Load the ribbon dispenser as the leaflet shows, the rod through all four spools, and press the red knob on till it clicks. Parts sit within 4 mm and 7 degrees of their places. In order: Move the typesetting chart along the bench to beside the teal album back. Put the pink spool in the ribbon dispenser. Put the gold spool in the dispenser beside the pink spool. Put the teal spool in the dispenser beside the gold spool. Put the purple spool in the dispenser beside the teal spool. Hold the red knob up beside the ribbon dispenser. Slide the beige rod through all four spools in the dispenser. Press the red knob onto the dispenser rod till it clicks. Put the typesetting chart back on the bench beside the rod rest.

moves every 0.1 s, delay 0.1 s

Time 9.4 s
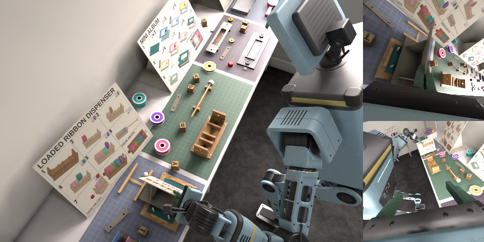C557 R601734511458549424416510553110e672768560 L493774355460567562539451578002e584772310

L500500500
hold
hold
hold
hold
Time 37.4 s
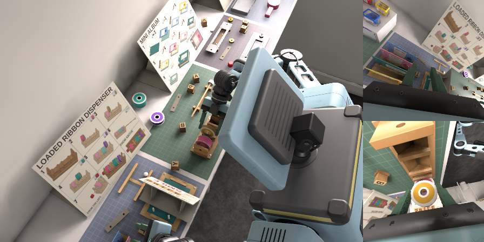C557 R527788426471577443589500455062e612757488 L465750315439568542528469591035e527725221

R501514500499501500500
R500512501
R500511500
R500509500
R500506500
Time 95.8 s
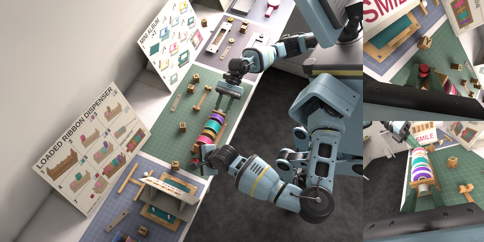C557 R541797454462549421410501544032e628779536 L511795396453581536497458591024e600743332

L499499498494509515500
L499499498493509515500
L499498498493509514500
L500499498494510514500
L500499498494510515500e512499498
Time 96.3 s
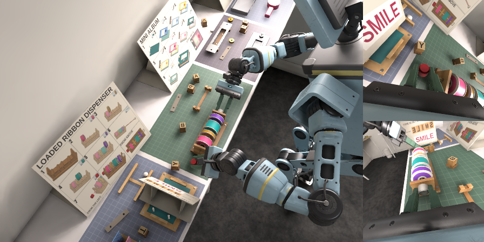C557 R541797454462549421410501544024e628779536 L511794395439570536523472593024e607745331

L500498499494509515500
L500499499494509514500
L500499499494510514500
L500502498494509514500
L500512499495507511500
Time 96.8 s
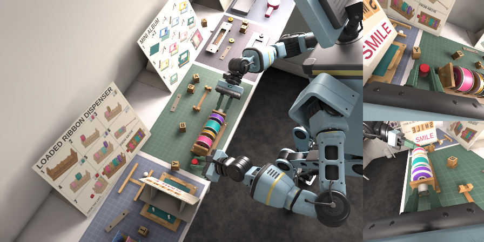C557 R541797454462549421410501544024e628779536 L511794394428556541545492589024e613745330

L500523500497504507500
L500522500499502503500
L500515500
L501508500
L500503500500500500510
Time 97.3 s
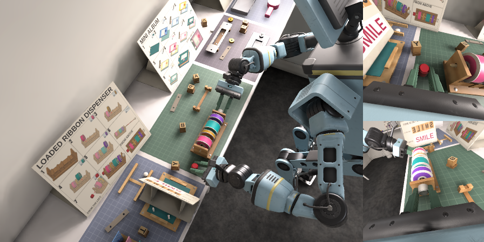C557 R541797454462549422410501544024e628779536 L511803394426551543550499587024e615752331

L500501500500500500508
hold
hold
hold
hold
L499498500499500499500
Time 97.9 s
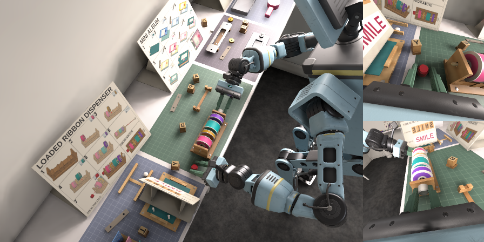C557 R541797454462549421410501544024e628779536 L511803394426551543550499587032e615752331

L498496501498500498467
hold
L500499500
hold
hold
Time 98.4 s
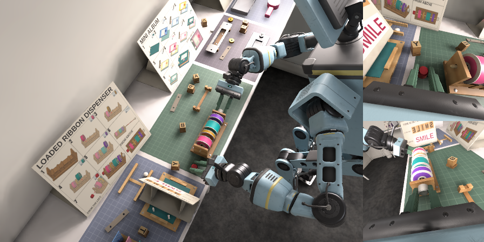C557 R541797454462549421410501544024e628779536 L510802394427553542550500587024e613751331

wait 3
R500500499 L500491499503496494500e496491499
R499500498 L500484499506491488500e494483497
L501483500506490486500e492487499
L501487499506490486500e493492500
L501493500506490486500
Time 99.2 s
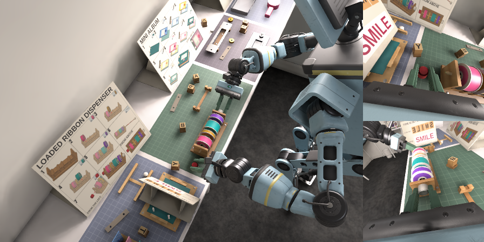C557 R541797454462549421410501544024e628778535 L510797394431561539540488591024e611746330

L500498501506490485500
L500500501507490486500
L500501501507491486500
L500501500506491486500
L500501500506490486500
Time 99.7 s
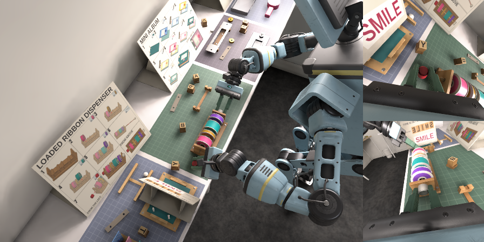C557 R541797454462549422410501544024e628778535 L511795394443574535515467593024e605744331

L500501501506490486500
L500501501506490486500
L501501502506490486500
L501501502506490486500
L500500501507490486500
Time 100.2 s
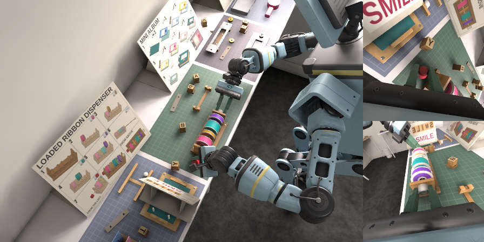C557 R541797454462549422410501544024e628778535 L511796395458584535487456589024e598743333

L501500501507490486500
L501500502506491486500
L501500502506491486500
L500500502506490486500
L501500501506490485500
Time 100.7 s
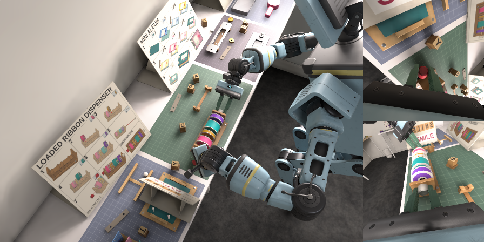C557 R541797454462549422410501544024e628778535 L511796396473588539462453580024e593742334

L501500502507490485500
L501500502507490486500
L500499502506490487500
L501499502506490486500
L501499502506491486500
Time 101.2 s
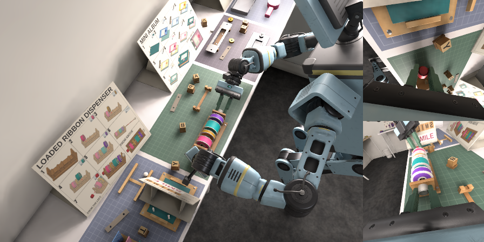C557 R541797454462549422410501544024e628778535 L512796397489588546436458565024e587740337

L500499502506491486500
L500499503507490486500
L501499504506490487500
L504499508504494491500
L506499512502497495500
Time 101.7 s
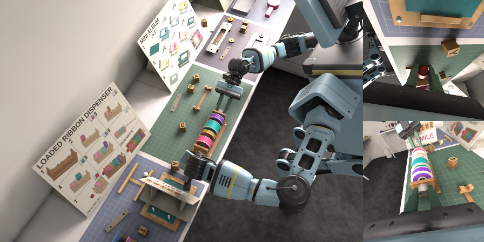C557 R541797454462549422410501544024e628778535 L512795398502583555416471547024e583739339

L504500509501498497500
hold
hold
hold
L501501500
L501502501
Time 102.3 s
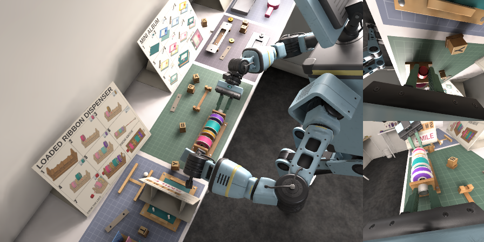C557 R541797454462549421410501544024e628778535 L514795402505582557413475543024e582739340

L501501503
L502500504
L502500505
L502500505
hold
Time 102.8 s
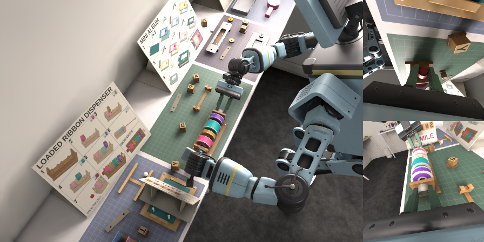C557 R541797454462549421410501544024e628778535 L515795403505582557413475543024e582739340

hold
hold
R499500498 L502500503
R498500497 L504500507e500496499
R498500495 L504500508
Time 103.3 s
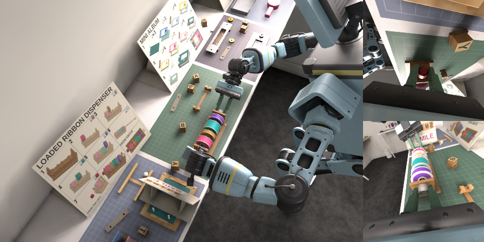C557 R541797454462549421410501544025e628778535 L515795405505582557414475543024e582738339

R498500493 L505500510501501500500
hold
R498499492
L504500508
hold
hold
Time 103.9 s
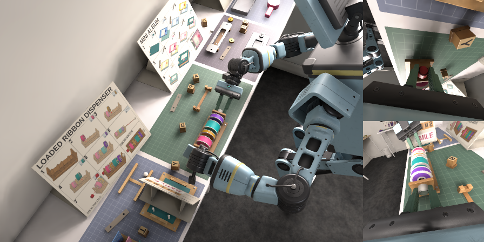C557 R540797454462550422410501544024e628778535 L516795405503583556413474543024e582738339

R500499495 L502500504
R501499498 L500500501
R501500499 L499501498
L498501496
hold
hold
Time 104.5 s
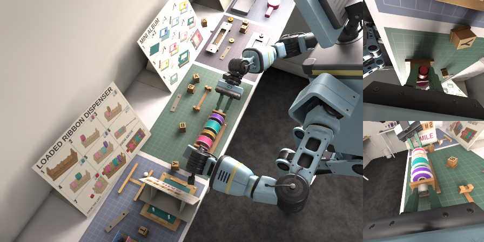C557 R541797454461549422411501545024e628778535 L516795405505581558414474544024e582738339

R500500500 L499500498
R500500500500500500528 L499500500499499500528
hold
R499500500
hold
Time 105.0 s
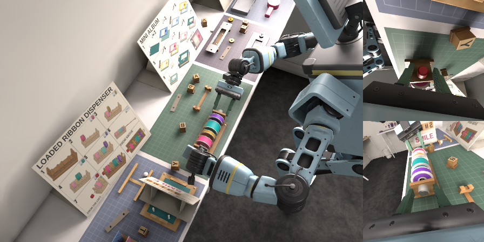C557 R541797453461549422411501545053e628778535 L516795405505582557413475543052e582738339

R501498501 L499498499
R505490508 L495490491
R509483518 L492479484
R515480526 L492467483
R522482530 L493457487
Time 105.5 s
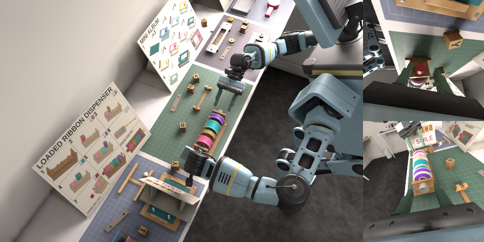C557 R544791460461549422411501545052e630778543 L513787400505582557413475543052e582738339

R528485534501499499500 L495450492
R532488536502499499500 L498450496
R534489538502500499500 L499468499
R534491538 L500490500
R533491538501500499500
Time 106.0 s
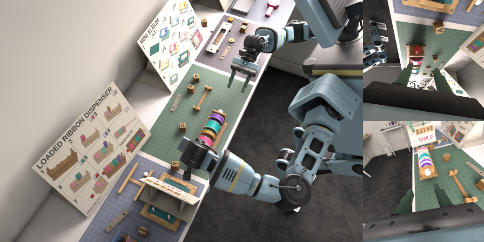C557 R560784478461551423411500545052e640778559 L512768398504582557413475543052e581737340

R534490538502499499500
R534490537502499499500
R534490538502500499500
R534490538502500499500 L500500500
R534491538
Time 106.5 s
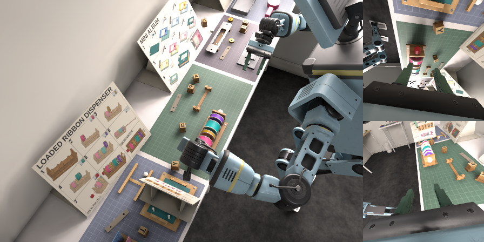C557 R578778498461554425411500546052e658776577 L512768397505582557413475543052e581737340

R534491538501499499500
R534490538502500499500
R534490538502500499500
R531491535501499498500
R519494522501499499500
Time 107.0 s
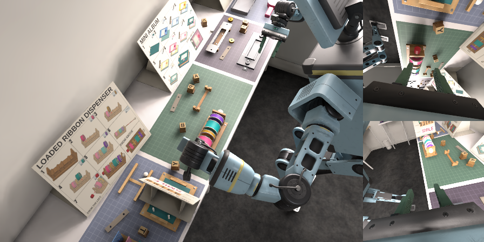C557 R596773519462557427411500546052e680770589 L512768397505582557413475543052e581737340

hold
hold
hold
L498497491500504507483
L496494482501508514500
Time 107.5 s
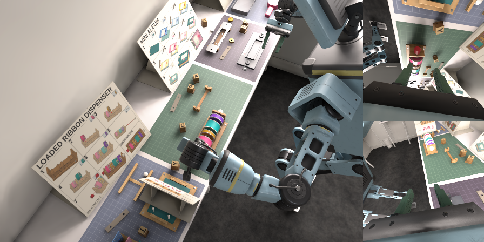C557 R599772522463557427411500545052e686768591 L511768397504582557414474544052e581737340

L495494478501509516500
L495494478500509516500
L495494478500509516500
L495493479501510516500e512505495
L495493478500510516500e512502495
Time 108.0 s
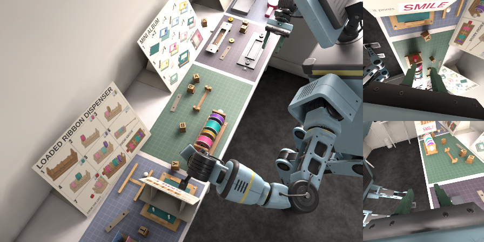C557 R599772522463557427411500545052e686768591 L509764385489580559435450557035e587741337

L496493477500509516500e510505496
L496493478500509516500
L495493477499509516500
L495492476498510516500
L495492475498510515500
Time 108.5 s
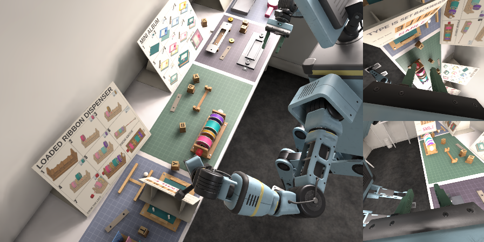C557 R599772522463557427411500545052e686768591 L506759372475575561467434567035e593744335

L496493474498510515500
L495492474497511515500
L495491473495511515500
L495491472494511514500
L496493471494510514500
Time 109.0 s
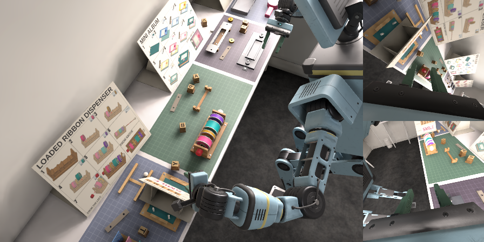C557 R599772522463557427411500545052e686768591 L503755358468571562497433575035e592745335

L495493471494510514500
L496496471494511514500
L496501475494511514500
L497516482495510514500
L497528489496509512500
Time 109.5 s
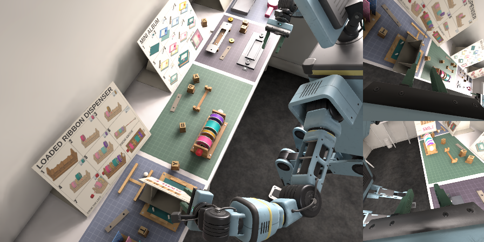C557 R599772522463557427411500545052e686768591 L501754344462568562529445578035e590744336

L499522494498505508500
L500509498500502503500
hold
hold
hold
L494511511499499500500
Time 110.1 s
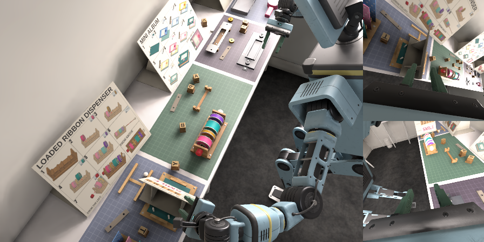C557 R599772522463557427411500545052e686768591 L501761342460566563539450577035e591747336

L489520522
L488522523e501504500
L489520519
R501500500 L489519517
L489517516
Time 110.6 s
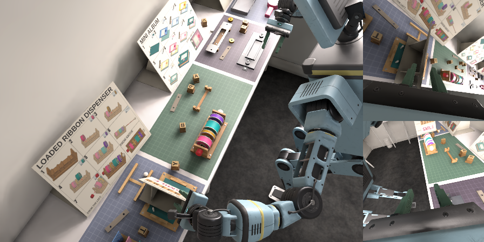C557 R599772522463557427411500545052e686768591 L495771351459567562538450578035e591749336

L494510510
L498503503
hold
L500500500500500500465
hold
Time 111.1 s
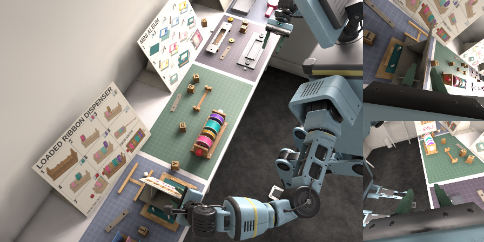C557 R600772522463557427411500545052e686768591 L493775355459567562538450578035e591749337

hold
hold
hold
hold
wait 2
L500480500
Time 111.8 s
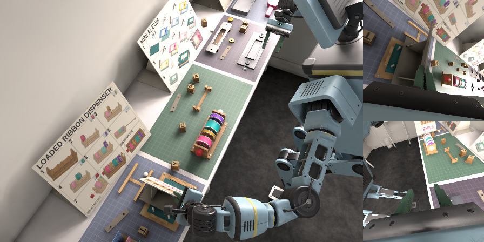C557 R600772522463557427411500545052e686768591 L493775355459566563538450578002e591749337

L500460500
L500451501
L500455500
L499471500
L500490500
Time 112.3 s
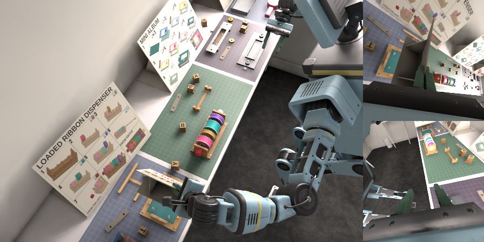C557 R600772522463557427411500545052e686768591 L493755355459567562538451578002e587745337

L500499500
hold
hold
L508499522500507500500
L517499545500514500500
L521499554500517500500
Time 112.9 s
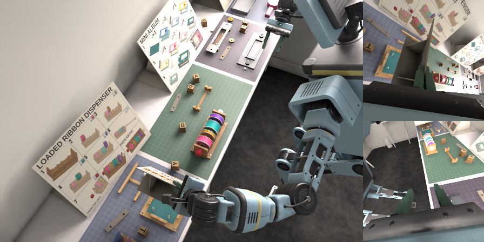C557 R600772522463557427411500545052e686768591 L494754358462567564541450576002e587744338

L521500553501518500500e501498499
L521500553501518500500e499496500
L521499553501518500500
L520498553501518500500
L520499553500518500500
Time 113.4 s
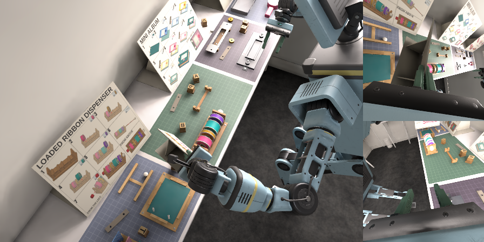C557 R600772522463557427411500545052e686768591 L506754387484567573563450559002e587744338

L521500552500517500500
L521499552501517500500
L521499552501518500500
L521499551500518500500
L520499551500517500500
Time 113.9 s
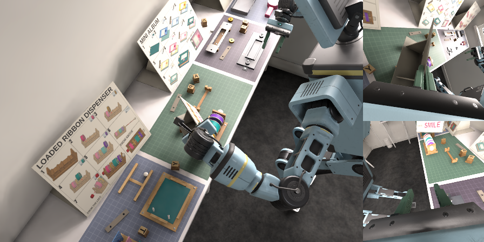C557 R600772522463557427411500545052e686768591 L517754415509567574579450536002e579739341

L520499551501517500500
L520499550501517500500
L520499550501517500500
L520499550500517500500e471479529
L520500550500517500500e471481534
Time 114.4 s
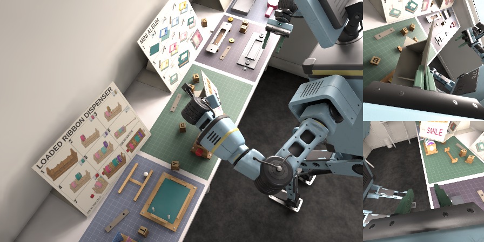C557 R600772522463557427411500545052e686768591 L529754443532566568586450508002e566727351

L520500550501517500500e472480538
L519499549501517501500e473479543
R500500500 L519499549500517500500e475481547
L519501548500517500500e477486550
L517509544500515500500e481494547
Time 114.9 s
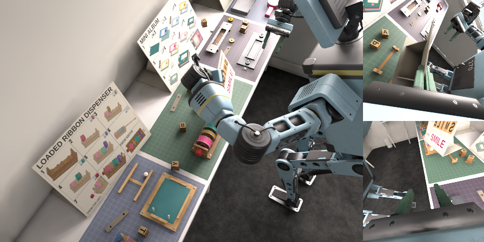C557 R600772522463557427411500545052e686768591 L540754470552567553584450480002e551716373

L514519536501512500500
L508531522501507500500
L503539508500503500500
L501541501
L500537499
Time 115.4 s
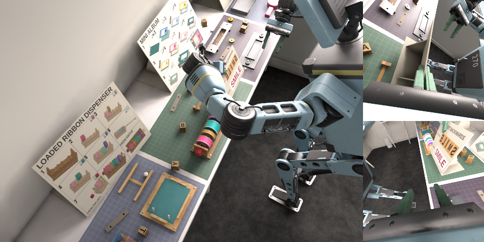C557 R600772522463557427411500545052e686768591 L546766486561566543579450464002e544718392

L500527499
L500516499
L500508500
L500503500500500500533
L500501500
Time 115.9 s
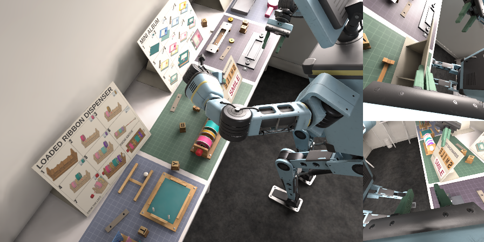C557 R600772522463557427411500545052e686768591 L546779485561567543579450464002e543722393

hold
hold
hold
hold
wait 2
L488488492
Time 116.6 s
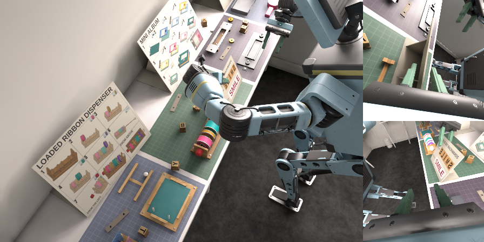C557 R600772522463557427411500545052e686768591 L546779485561566543579450464035e543722393

L476475483
L472468480e503494491
L473467481
L477461484
L481453486
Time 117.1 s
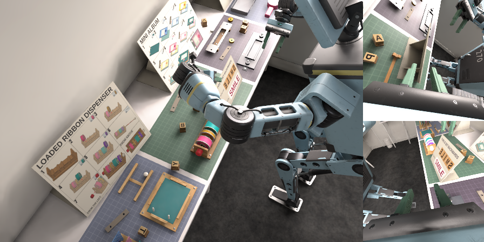C557 R600771522463557427411500545052e686768591 L535767478561566543579450464035e544720390

L484449488
L486452490
L491470495
L497490499
L500500500
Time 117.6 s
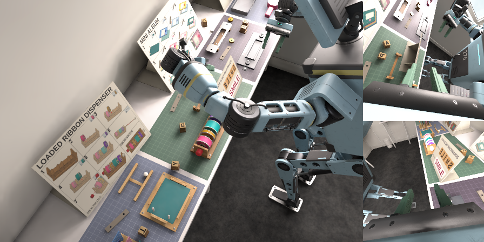C557 R600772522463557427411500545052e686768591 L527744472561567543579450464035e545711391

hold
hold
hold
hold
hold
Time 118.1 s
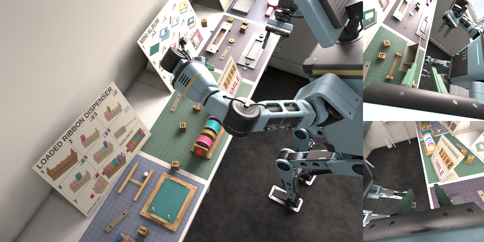C557 R600772522463557427411500545052e686768590 L527744472561567543579450464035e545711391

hold
hold
hold
hold
hold
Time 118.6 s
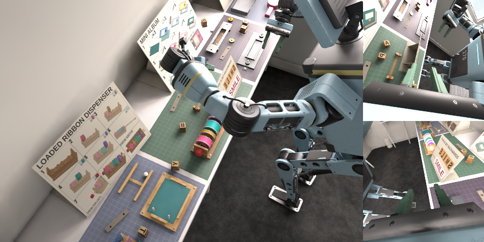C557 R600772522463557427411500545052e686768590 L527744472561567543579450464035e545711391

done
